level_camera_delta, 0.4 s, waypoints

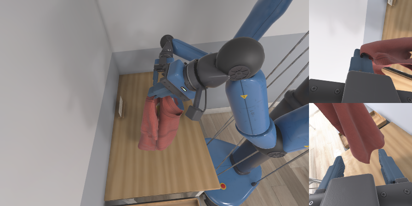R 10 459 513, -15 45 -88, -95 20 26, 69. L -21 294 293, -73 62 29, 64 77 -2, 3. Base. Camera 815, -5 76 65, 100 6 0

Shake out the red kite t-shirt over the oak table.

R500537502503490522499 L502496498483492511499 B500500500
